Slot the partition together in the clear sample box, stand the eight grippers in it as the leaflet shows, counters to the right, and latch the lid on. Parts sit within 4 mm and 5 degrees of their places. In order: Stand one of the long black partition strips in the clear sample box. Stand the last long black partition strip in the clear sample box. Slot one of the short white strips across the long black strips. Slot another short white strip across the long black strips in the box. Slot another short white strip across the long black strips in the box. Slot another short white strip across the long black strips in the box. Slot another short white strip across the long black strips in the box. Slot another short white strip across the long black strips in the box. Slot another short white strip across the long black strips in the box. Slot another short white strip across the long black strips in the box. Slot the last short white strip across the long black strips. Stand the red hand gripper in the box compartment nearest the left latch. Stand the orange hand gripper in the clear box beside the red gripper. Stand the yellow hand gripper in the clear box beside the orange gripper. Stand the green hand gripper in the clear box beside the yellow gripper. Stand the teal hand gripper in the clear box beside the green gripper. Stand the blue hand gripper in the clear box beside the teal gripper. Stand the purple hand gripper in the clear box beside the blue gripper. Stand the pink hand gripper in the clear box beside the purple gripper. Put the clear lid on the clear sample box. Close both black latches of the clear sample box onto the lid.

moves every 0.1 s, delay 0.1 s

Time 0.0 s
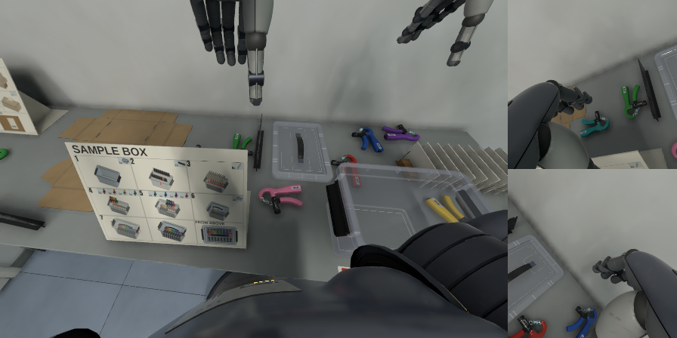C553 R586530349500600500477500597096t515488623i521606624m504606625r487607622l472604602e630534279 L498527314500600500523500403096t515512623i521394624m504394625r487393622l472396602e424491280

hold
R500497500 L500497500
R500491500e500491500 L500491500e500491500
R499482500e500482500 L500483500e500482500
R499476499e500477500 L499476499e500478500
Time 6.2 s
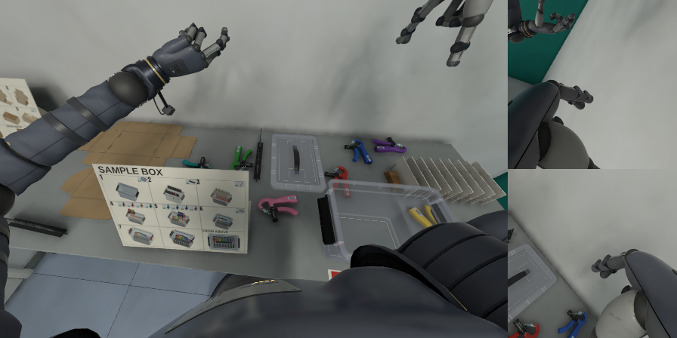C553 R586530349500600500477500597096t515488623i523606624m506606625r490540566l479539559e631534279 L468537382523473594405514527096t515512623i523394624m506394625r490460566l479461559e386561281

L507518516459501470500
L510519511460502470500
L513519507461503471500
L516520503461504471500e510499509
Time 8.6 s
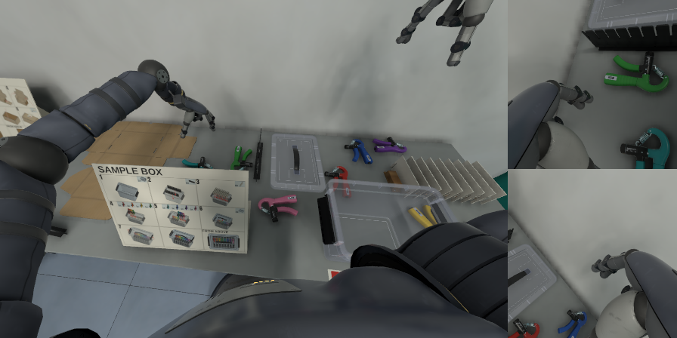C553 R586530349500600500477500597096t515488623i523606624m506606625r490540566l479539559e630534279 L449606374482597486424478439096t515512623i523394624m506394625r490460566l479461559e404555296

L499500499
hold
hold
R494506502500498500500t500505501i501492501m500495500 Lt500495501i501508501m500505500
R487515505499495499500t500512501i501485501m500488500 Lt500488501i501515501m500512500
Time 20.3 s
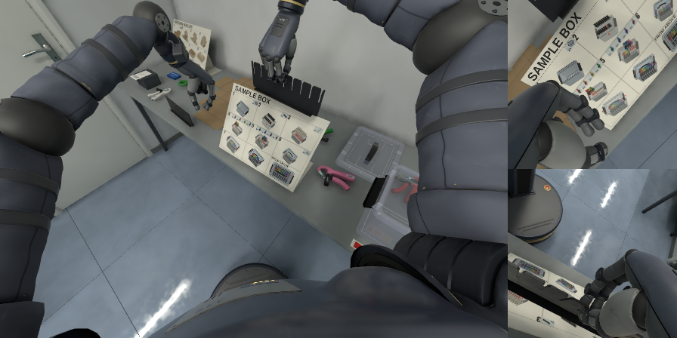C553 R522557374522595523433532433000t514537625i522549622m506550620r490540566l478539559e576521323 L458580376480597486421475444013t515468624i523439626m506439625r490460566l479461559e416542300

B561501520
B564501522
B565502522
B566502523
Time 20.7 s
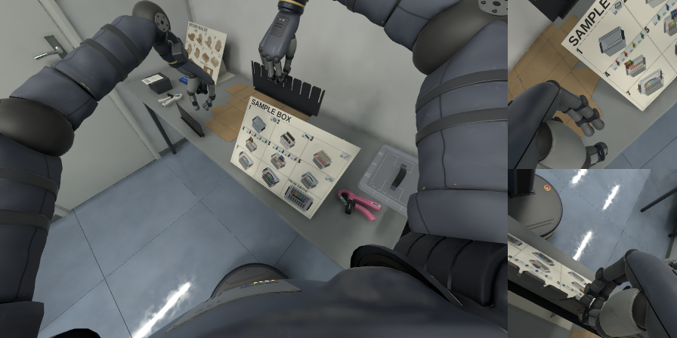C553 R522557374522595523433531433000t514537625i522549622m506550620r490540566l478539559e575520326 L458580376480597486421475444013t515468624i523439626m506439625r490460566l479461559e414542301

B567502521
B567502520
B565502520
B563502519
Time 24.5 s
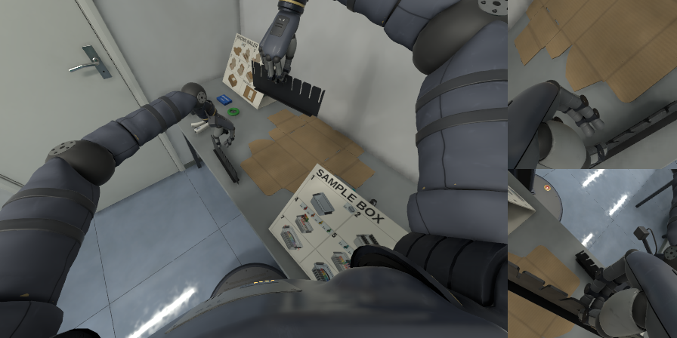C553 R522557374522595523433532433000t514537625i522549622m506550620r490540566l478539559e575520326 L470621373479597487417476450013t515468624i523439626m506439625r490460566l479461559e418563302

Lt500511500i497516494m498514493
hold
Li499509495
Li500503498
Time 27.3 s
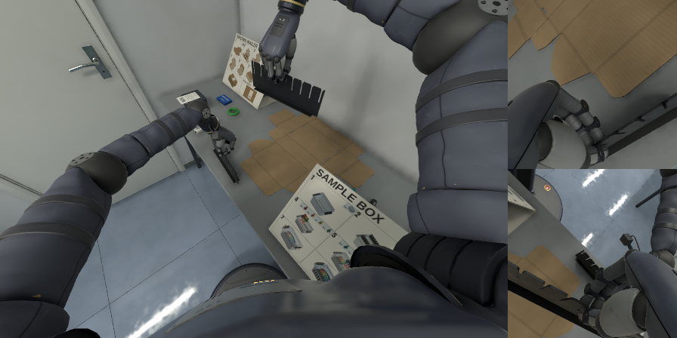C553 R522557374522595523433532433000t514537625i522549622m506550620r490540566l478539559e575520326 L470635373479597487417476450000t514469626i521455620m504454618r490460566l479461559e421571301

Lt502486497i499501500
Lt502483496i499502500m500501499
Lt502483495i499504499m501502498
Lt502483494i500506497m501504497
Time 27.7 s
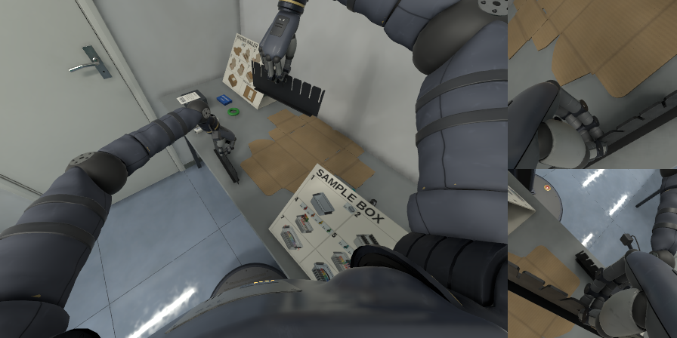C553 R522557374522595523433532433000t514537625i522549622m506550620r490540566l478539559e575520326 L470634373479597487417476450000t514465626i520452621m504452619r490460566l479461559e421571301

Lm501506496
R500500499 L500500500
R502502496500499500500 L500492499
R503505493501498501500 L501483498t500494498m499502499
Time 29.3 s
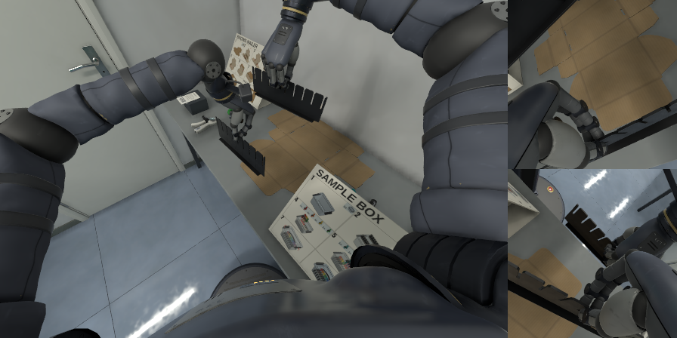C553 R523560371520595524434531431000t514537625i522549622m506550620r490540566l478539559e580522325 L491587348483597480430474433000t514465626i520454620m507452619r490460566l479461559e413546301

L513475484500498501500
L509483489
hold
L501498499
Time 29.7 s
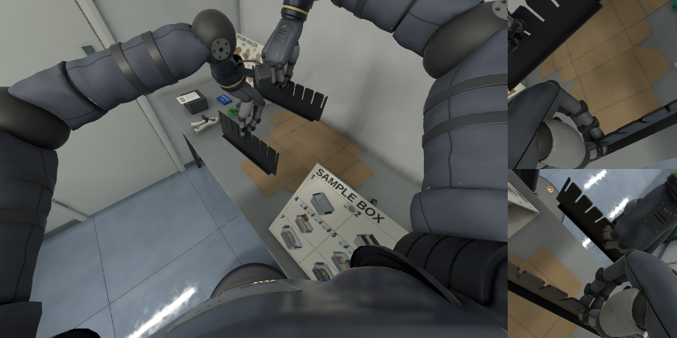C553 R523559371520595524434531431000t514537625i522549622m506550620r490540566l478539559e580522325 L497576341482596480432473431000t514465626i520454620m507452619r490460566l479461559e416538302

L500500500500499500500
hold
hold
hold
B494500505
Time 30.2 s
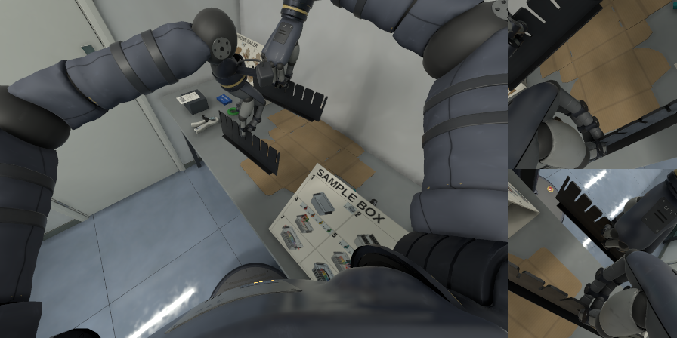C553 R523559371520595524434531431000t514537625i522549622m506550620r490540566l478539559e580522325 L497577341482596480433473431000t514465626i520454620m507452619r490460566l479461559e417538302

B485500514
B473499525
R499497495 L498497495 B463499535
R498496495501499500500 B454498543
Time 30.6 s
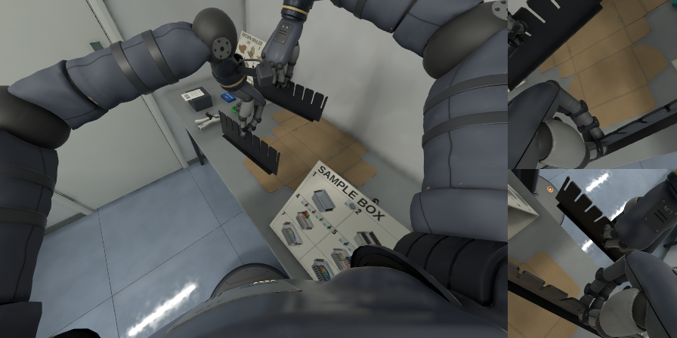C553 R523560371520595523434530431000t514537625i522549622m506550620r490540566l478539559e579522323 L497577341482596479433473431000t514465626i520454620m507452619r490460566l479461559e417538300

B447498550
R499499498 B441497555
B437497558
B434496560
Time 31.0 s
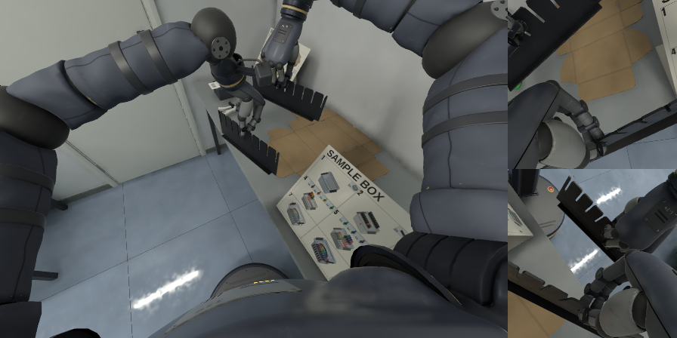C553 R523559371520595524435531431000t514537625i522549622m506550620r490540566l478539559e580522324 L496577341483596480433473431000t514465626i520454620m507452619r490460566l479461559e417538301

B434496560
R500499499 L500499499 B436496559
B439497555
B444497550
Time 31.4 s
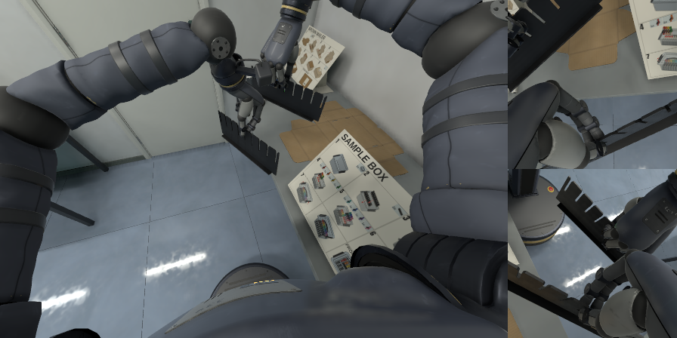C553 R523559371520595524435531431000t514537625i522549622m506550620r490540566l478539559e580522325 L496576341483596480433474431000t514465626i520454620m507452619r490460566l479461559e417538302

B452498544
R502500501 L501500501 B460498536
R501501502 B469499527
B480499518
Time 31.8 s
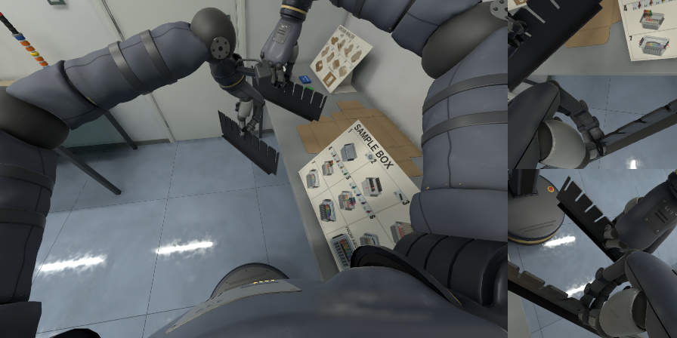C553 R523559371520595525435531431000t514537625i522549622m506550620r490540566l478539559e579522326 L496576342483596480433474431000t514465626i520454620m507452619r490460566l479461559e416538302

R502501502 L502501502 B491499508
B495499499
B491499490
B482500480
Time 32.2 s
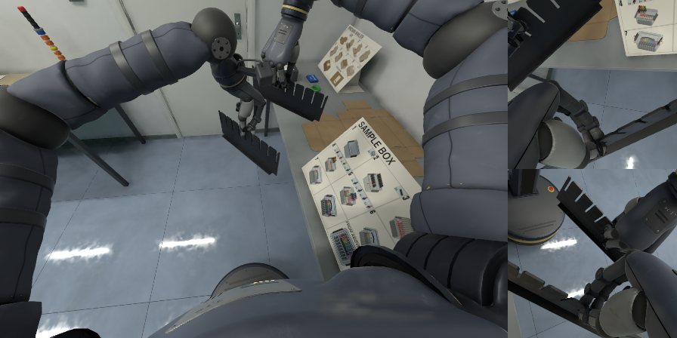C553 R523559371520595524435531431000t514537625i522549622m506550620r490540566l478539559e580522325 L497576341483596480433473431000t514465626i520454620m507452619r490460566l479461559e417538302

B473500469
R503497494 L503497494 B465501460
B458501453
R502499498500501500500 L502499499 B451502445
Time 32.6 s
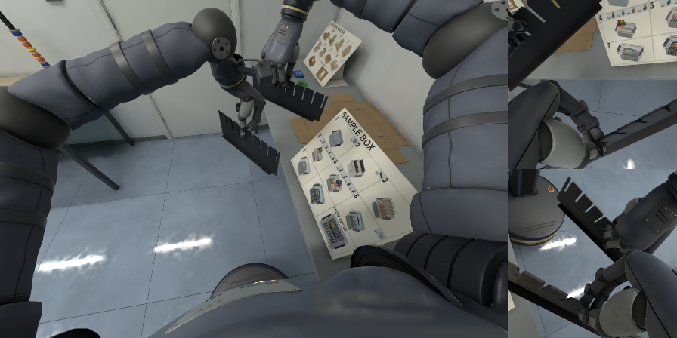C553 R523559371520595524435531431000t514537625i522549622m506550620r490540566l478539559e580522324 L497577341483596480433473431000t514465626i520454620m507452619r490460566l479461559e417538301

B445503439
R501498498 L500499498500501500500 B440504433
B436504430
L501498497 B433505427
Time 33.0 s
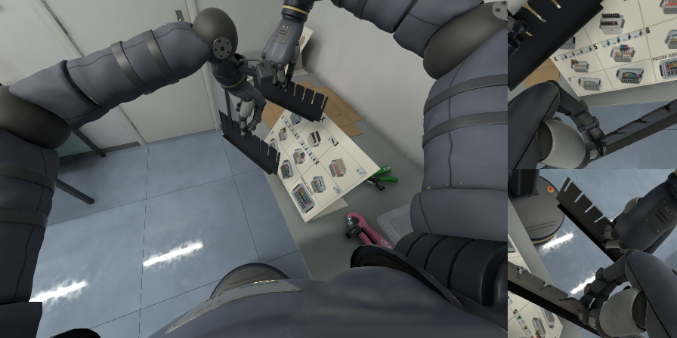C553 R523559371520595523434531431000t514537625i522549622m506550620r490540566l478539559e580522324 L497577341482596479433473431000t514465626i520454620m507452619r490460566l479461559e417538301

B431505425
B430506425
B430506426
B431506428
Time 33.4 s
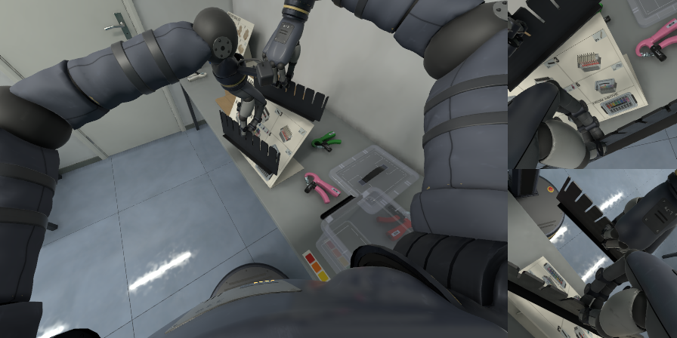C553 R523559371520595524434531431000t514537625i522549622m506550620r490540566l478539559e584522318 L497577341482596480432473431000t514465626i520454620m507452619r490460566l479461559e420538300

B433505432
B436505435
B440505439
B445504444
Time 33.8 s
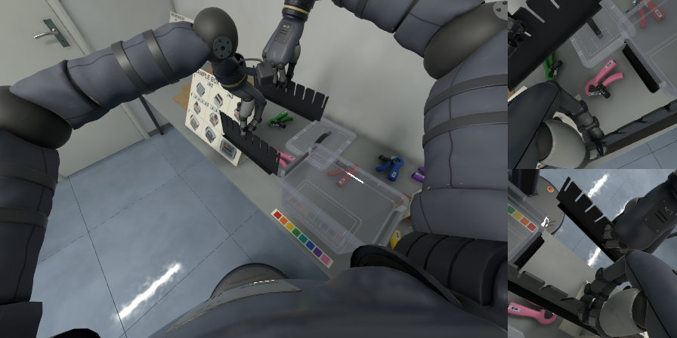C553 R523559371520595524434531431000t514537625i522549622m506550620r490540566l478539559e583522320 L497576341482596480433473431000t514465626i520454620m507452619r490460566l479461559e420538301

B451503452
R497500501 B458503458
L497500501 B465502464
B472502473
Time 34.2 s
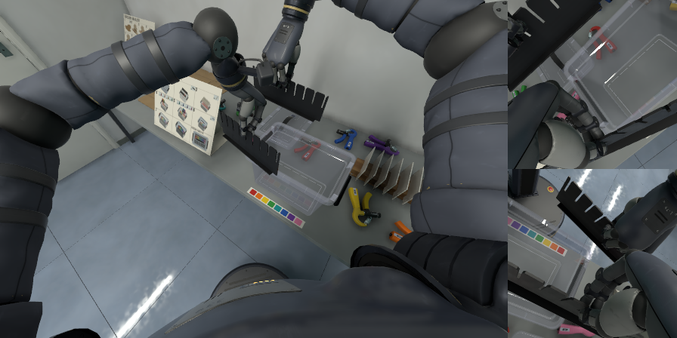C553 R523559371520595524434531431000t514537625i522549622m506550620r490540566l478539559e580522325 L497576342482596480433473431000t514465626i520454620m507452619r490460566l479461559e417538302

B480502482
R498501501 B489501491
R497501502 L497501502500499500500
hold
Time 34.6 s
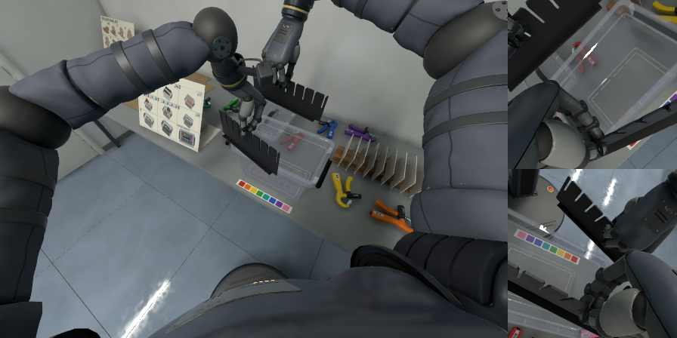C553 R523559371520595524434531431000t514537625i522549622m506550620r490540566l478539559e579522326 L497576342482596480433473431000t514465626i520454620m507452619r490460566l479461559e416538303

hold
hold
hold
hold
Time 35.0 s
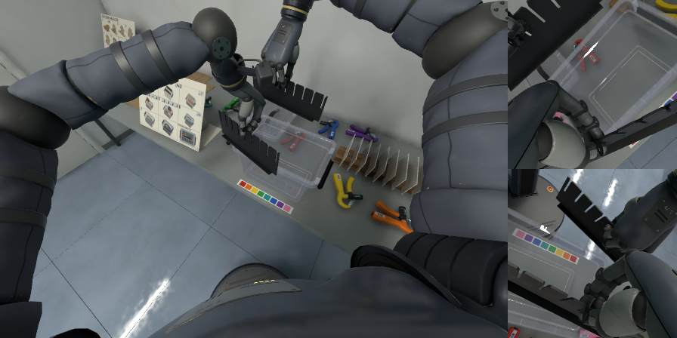C553 R523559371520595524434531431000t514537625i522549622m506550620r490540566l478539559e580522324 L496577341482596480433473431000t514465626i520454620m507452619r490460566l479461559e417538301

hold
L499500500
hold
hold
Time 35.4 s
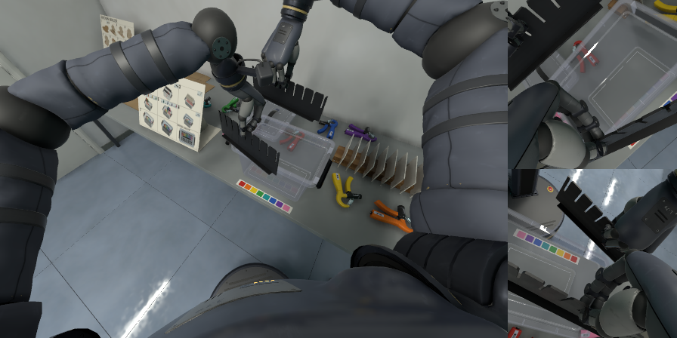C553 R523559371520595524434531431000t514537625i522549622m506550620r490540566l478539559e580522325 L497577341482596480433473431000t514465626i520454620m507452619r490460566l479461559e417538302

R504506497499499500500
R507515495498497500500
R512527493497494500500
R515537491496492500500
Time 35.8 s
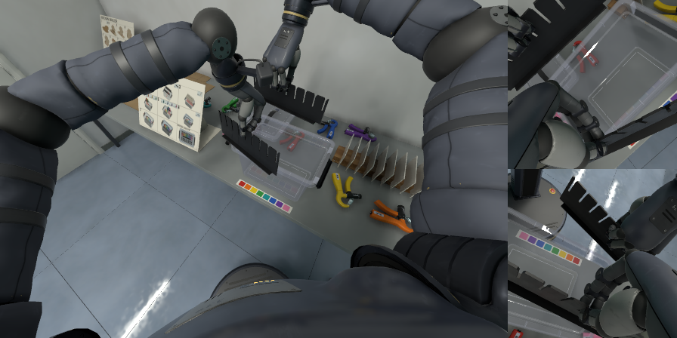C553 R525564370519595523437530428000t514537625i522549622m506550620r490540566l478539559e583526325 L496576341482596480433473431000t514465626i520454620m507452619r490460566l479461559e417538302

R515543491496490502500e518521498
R514545491496490503500e516520498
R510543493497493502500e512518498
R505541497499496501500
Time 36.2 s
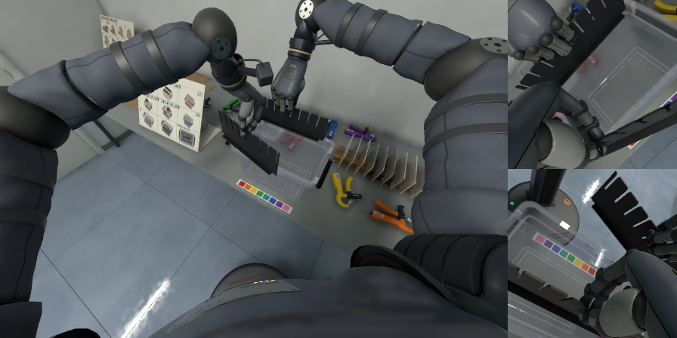C553 R531583366514597519447524419000t514537625i522549622m506550620r490540566l478539559e590535324 L496577341482596480433473431000t514465626i520454620m507452619r490460566l479461559e417538302

R502539501
R501538502
R502538502
R502538502500500501500e499514502
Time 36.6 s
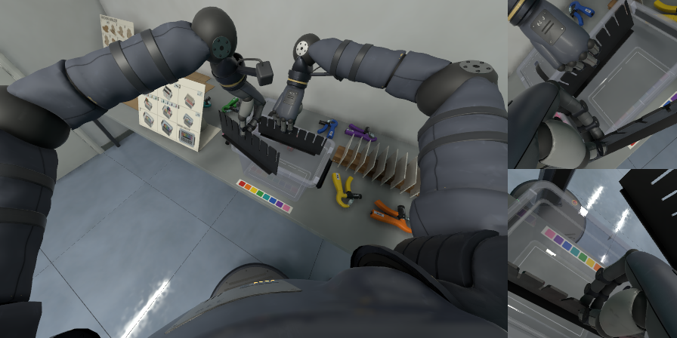C553 R532598366513597519448523417000t514537625i522549622m506550620r490540566l478539559e590540325 L496576341482596480433473431000t514465626i520454620m507452619r490460566l479461559e417538302

R501538502
R501536501
R501528501
R501518502
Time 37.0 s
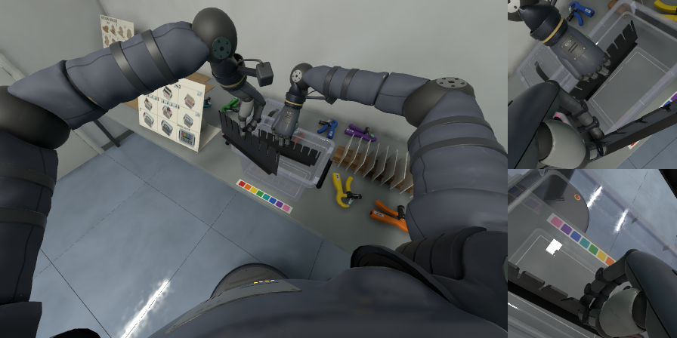C553 R533617367512597519448522417000t514537625i522549622m506550620r490540566l478539559e589549326 L496577341482596480433473431000t514465626i520454620m507452619r490460566l479461559e417538302

R500508500
hold
hold
R500499500
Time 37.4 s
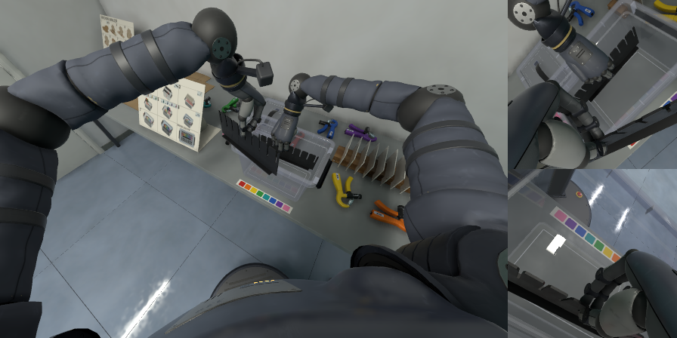C553 R533620367512597519448523417000t514537625i522549622m506550620r490540566l478539559e589550326 L496577341482596480433473431000t514465626i520454620m507452619r490460566l479461559e417538302

R500500501
R501505502500502500500
R501510503500504499500
R502513504501503499500
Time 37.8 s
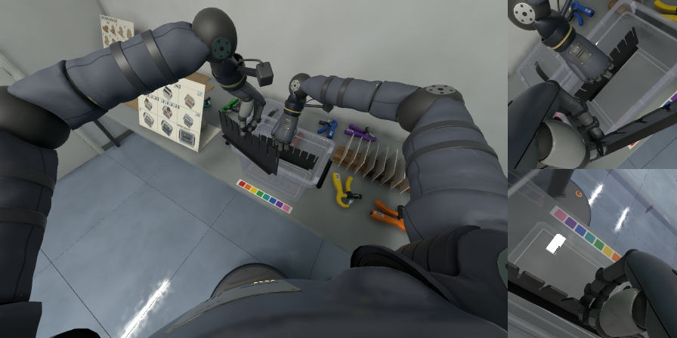C553 R533622368513597519447523419000t514537625i522549622m506550620r490540566l478539559e589551326 L496576341482596480433473431000t514465626i520454620m507452619r490460566l479461559e417538302

R502514504501502499500
R501515503501501499500e497504501
R501514502502500499500e497502501
R501512501502500499500
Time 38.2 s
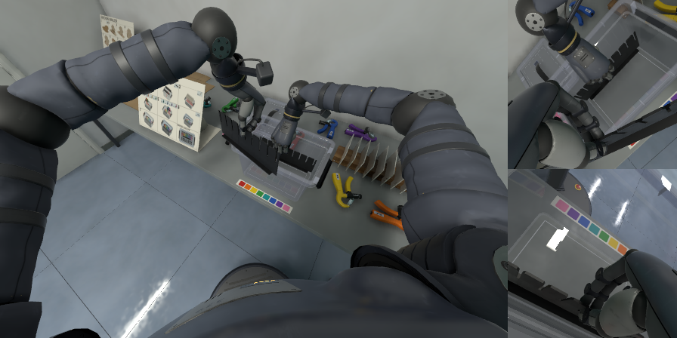C553 R534627369514597519445524420000t514537625i522549622m506550620r490540566l478539559e588553326 L496576341482596480433473431000t514465626i520454620m507452619r490460566l479461559e417538302

R500511501
R500510500
R500507500
R500504500
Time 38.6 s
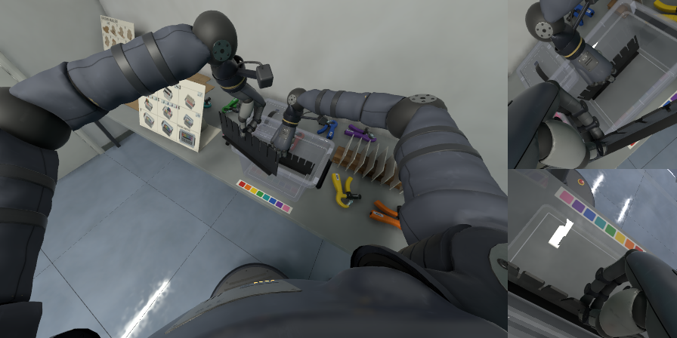C553 R534633370515597521445526421000t514537625i522549622m506550620r490540566l478539559e587556327 L496577341482596480433473431000t514465626i520454620m507452619r490460566l479461559e417538302

hold
hold
hold
Rt502495500i501507503m501507504
Rt504497499
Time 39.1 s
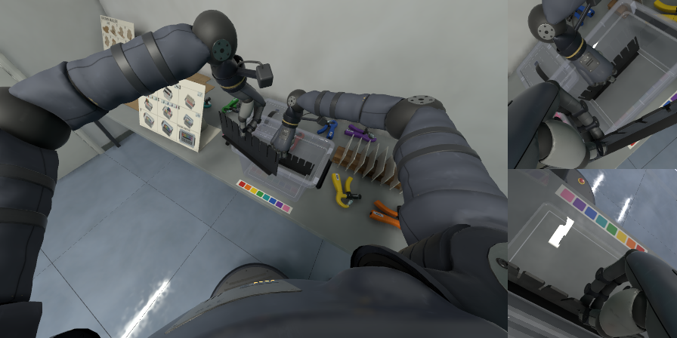C553 R534634370515597521445526421000t514537625i522549622m506550620r490540566l478539559e586556327 L496577341482596480433473431000t514465626i520454620m507452619r490460566l479461559e417538302

Rt505497499i501507503
Rt502494499i500504501m500504502
R500500499t498496500i500501500m500500501
Rt497497501i500499500m500499500
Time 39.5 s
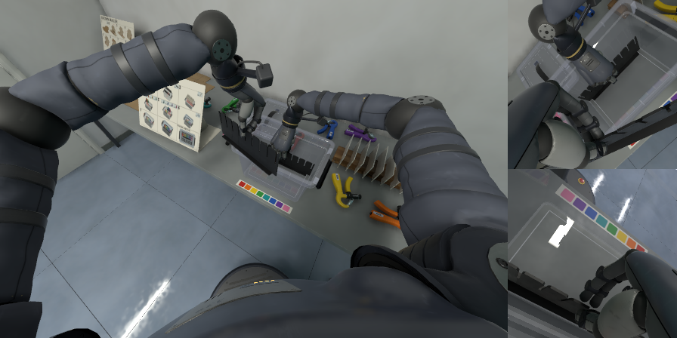C553 R534634370515597521445526421011t518532624i523557625m507558624r490540566l478539559e587556327 L496577341482596480433473431000t514465626i520454620m507452619r490460566l479461559e417538302

Ri500498500m500498499
hold
hold
hold
R500491500
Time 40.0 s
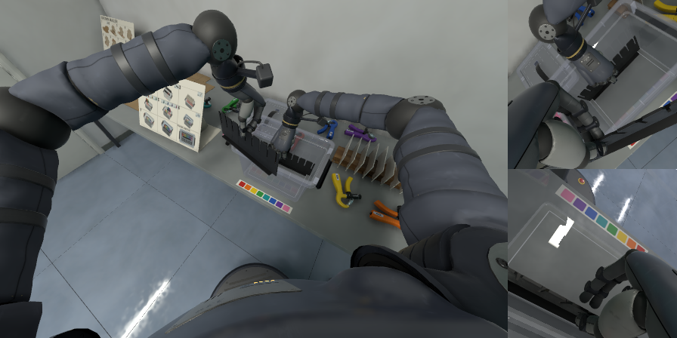C553 R534634370515597521445526421011t515530625i523556625m507556623r490540566l478539559e587556327 L496577341482596480433473431000t514465626i520454620m507452619r490460566l479461559e417538302

R500482500
R498471497
R496462493t499501500e508479498 L501499500
R495455490500503500500t499502500i499500500m499500501 L508498502500498500500
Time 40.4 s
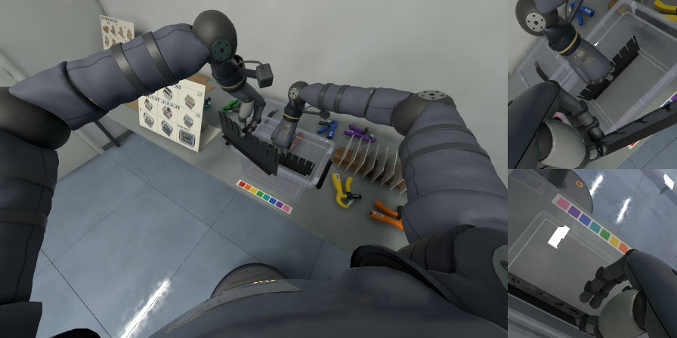C553 R533622369515596521445526421011t515530625i523555625m507556623r490540566l478539559e589550326 L497577341482596480433473431000t514465626i520454620m507452619r490460566l479461559e417538302

R498452489499507501500t500502499 L517497506501496500500
R510454493499512503500i499500500m499499501 L530499510502493501500
R523458498499517504500i499500500m499500501e527483483 L540503513502489501500
R532466502499519504500m499500501 L544511514502489500500e542492507
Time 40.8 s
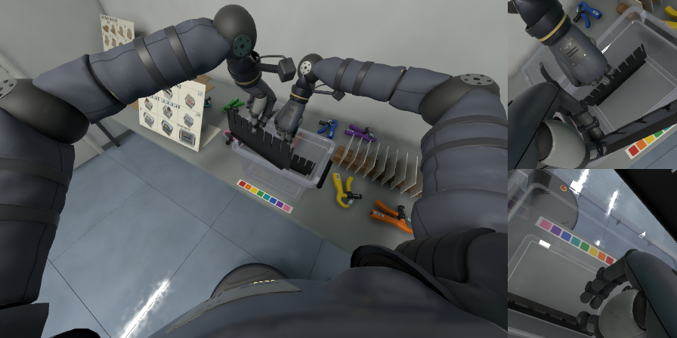C553 R536604366515597519434524429008t515532624i522556625m506556625r490540566l478539559e595544323 L506576345483596480439474425000t514465626i520454620m507452619r490460566l479461559e425537304

R536474504498518503500 L541521513503491498500e536494504
R537481506498518503500m499500500 L528529509502494498500e524505503
R537487507499519503500 L515535505501497499500
R538494507499519504500 L505539502501499499500
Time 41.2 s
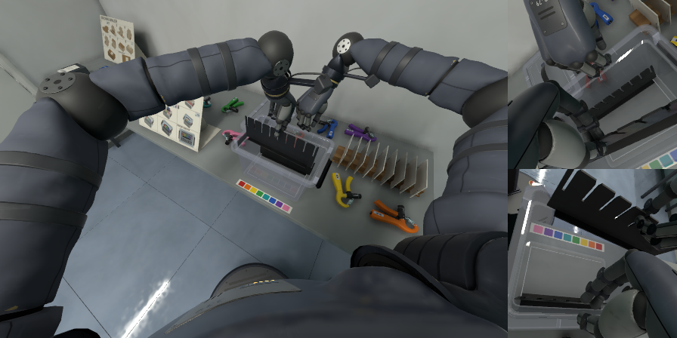C553 R553593368514598512414518453008t515532624i521556625m504556625r490540566l478539559e609540312 L521588350487597480448476418000t514465626i520454620m507452619r490460566l479461559e441538307

R538499508499518504500 L501540498
R538504507499518503500 L498540497
R537507507499519503500 L498539497
R536511507500519503500 L498539497e499529500
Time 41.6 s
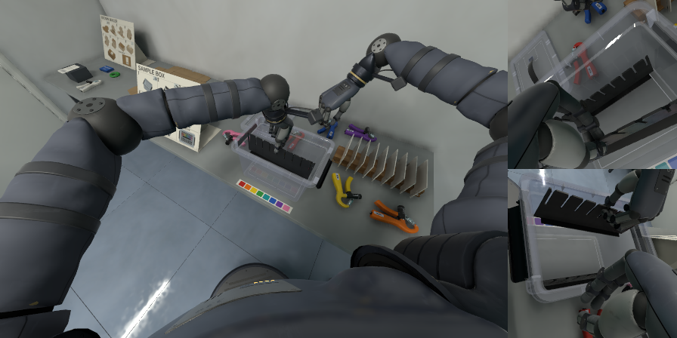C553 R570594371511599507403512479009t515532624i521556625m504556625r490540566l478539559e617543304 L522606349488597481448477418000t514465626i520454620m507452619r490460566l479461559e440548307

R535514507500518503500 L498537498e499535499
R535516506499518503500 L498529498e499531498
R535517506499519503500 L499520499e500520498
R535518506500519503500 L499509499
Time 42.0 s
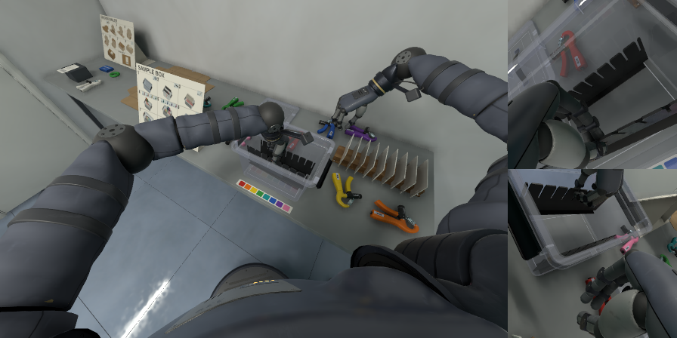C553 R583600373508600503400508503009t515532624i521556625m504556625r490540566l478539559e621546299 L521618348488597481448477418000t514465626i520454620m507452619r490460566l479461559e439558307

R536520506500518503500
R537522506500518503500 L500499500
R537524505500519504500e506505492
R537526505500518503500e504504494
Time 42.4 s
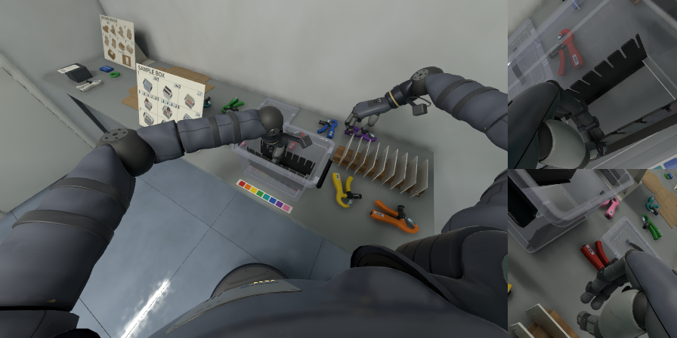C553 R601611376502600501406502535009t515532624i521556625m504556625r490540566l478539559e625550293 L521620348488597481448477417000t514465626i520454620m507452619r490460566l479461559e439560306

R535526504500516503500e502504497
R527520503500512502500e500505499
R517512502500508501500
R507506501
